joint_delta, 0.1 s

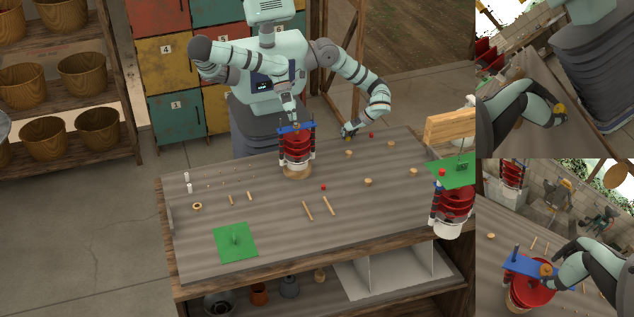R joints 134 48 -100 126 -121 80 -74, 405 -7 250, 5 25 -97, 96 -26 -2, 21, tips 12 16 104, 13 62 105, 5 37 57. L joints 9 50 -2 122 138 -124 -2, 284 257 33, -26 0 -96, 1 100 0, 9, tips 13 -24 105, 13 -56 105, 5 -36 62. Torso joints 270. Base. Camera 1873 -493 1306, -78 14 -62, 24 97 -8

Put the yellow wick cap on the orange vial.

R525533507501530514465502t500499500i500501500m500500505 L500500500501499500501491t501493499i501507499m500500497 B500500500
